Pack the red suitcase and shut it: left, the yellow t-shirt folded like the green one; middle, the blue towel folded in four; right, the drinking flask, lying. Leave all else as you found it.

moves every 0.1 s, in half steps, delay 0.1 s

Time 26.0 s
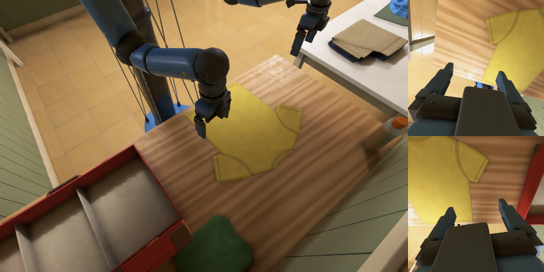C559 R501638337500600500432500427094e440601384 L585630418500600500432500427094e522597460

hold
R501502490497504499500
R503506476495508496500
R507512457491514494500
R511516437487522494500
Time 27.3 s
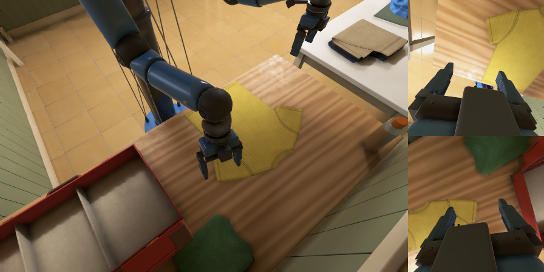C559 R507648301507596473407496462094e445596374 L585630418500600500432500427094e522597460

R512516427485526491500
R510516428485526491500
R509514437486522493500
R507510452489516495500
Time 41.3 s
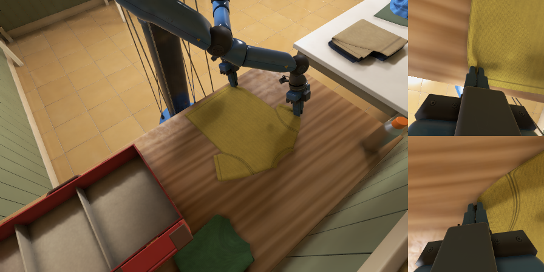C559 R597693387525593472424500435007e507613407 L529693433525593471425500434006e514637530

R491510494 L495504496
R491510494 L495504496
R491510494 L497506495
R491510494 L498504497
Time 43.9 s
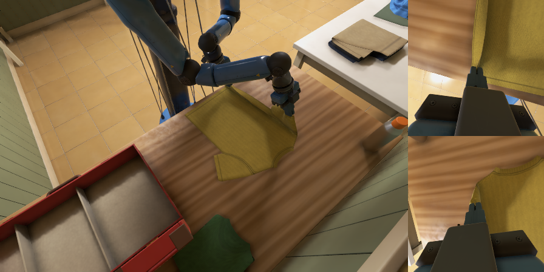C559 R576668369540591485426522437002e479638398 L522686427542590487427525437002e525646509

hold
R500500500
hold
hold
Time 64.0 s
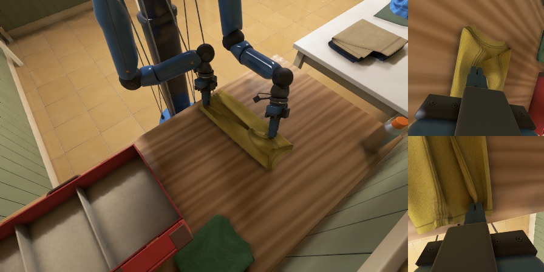C559 R494692404498594467427476436003e418650406 L562689357492579439435450443002e526649461

R500498500509500489500 L500492500519502485500
R500496500513500487500 L500490500521502484500
R500496500511500488500 L500492500519502482500
R500496500506500491500 L500494500
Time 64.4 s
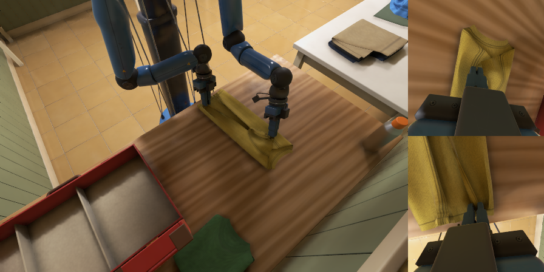C559 R494692404504596472425485435016e414649406 L562688357499586448430462439009e526648457

L500498500503500498500
L501500502
hold
R500500500
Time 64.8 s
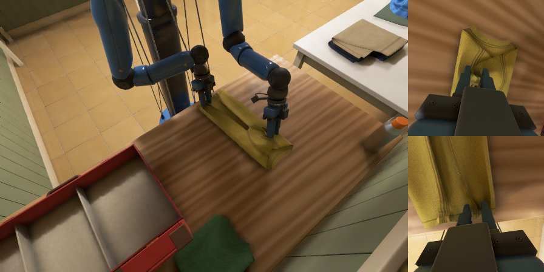C559 R494691404508596475425489435025e411649406 L562688357503588453428469438025e526647455

hold
L499498498502500499488
R500500500502500499500 L494492494504498499500
R500498500503500498500 L489486491507494500500
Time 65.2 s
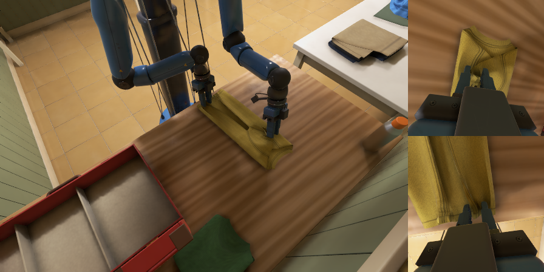C559 R494691404508596475425490435025e411649406 L562687356503589454428470437025e526647455

R500498500507500496500 L481484486512490499500
R500498500509500496500 L473484482516488499500
R500498500511500495500 L469488482519488500500
R501500502508502494500 L471496485517486501500
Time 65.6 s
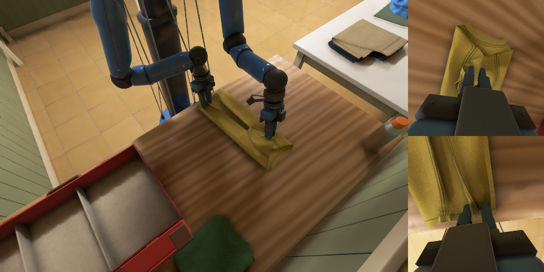C559 R494691404511597481425495434025e410648407 L557684353507593463433477429013e526645449

R501500502505502497500 L471506488517484501500
R501500502503500498500 L469514489516482499500
R501502502 L470522494515480497500
R501504502 L472524502515480497500
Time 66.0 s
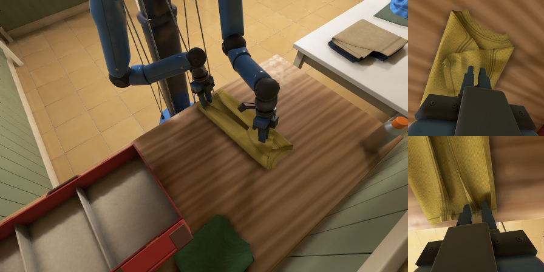C559 R494691404514598484424500435025e408648408 L550687351512597479445488417013e524641440

R504502502 L485516510511488498500
R506500506 L499508520504494499500
R511500509 L509504532
R513502513 L519504540
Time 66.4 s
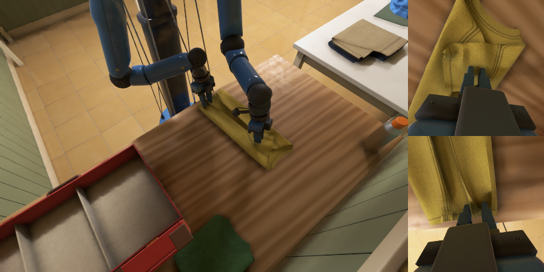C559 R495692405514598484424500435025e409648407 L549689355514598484451493413013e523642441

R514500514 L522502541
R516500513 L522500541
R516500513 L520500542
R517500515 L519500543
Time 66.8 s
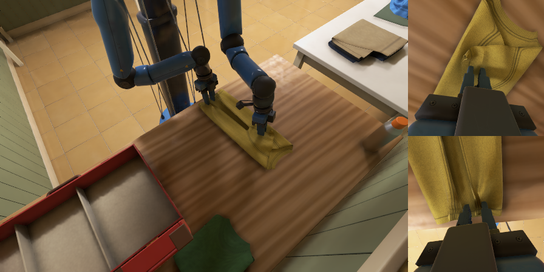C559 R499692408513598484424500435025e413649407 L554690364514598484451493413013e523645449

R515500516 L518500541
R514498514 L517500537
R510496508 L513498527
R506494501 L509494518
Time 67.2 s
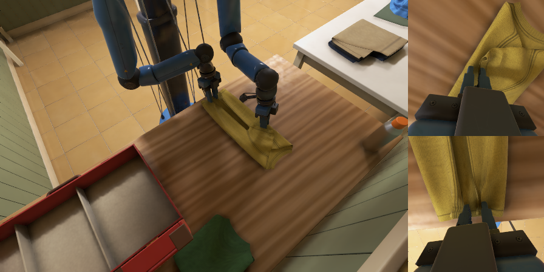C559 R502691411513598484424500435025e417650407 L557690372514598484451493413013e523648455

R501484494 L507484510
R498474489 L505474504
R496462486 L504462502
R493456483 L503456505
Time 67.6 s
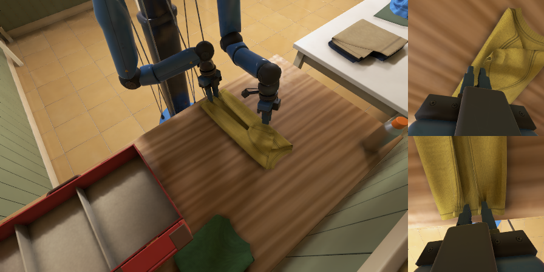C559 R502687409513598484424500435025e417650407 L558685373514598484451493413013e523648456

R495462484 L504460502
R496472486 L502470499
R497484492 L500484500
L500496500
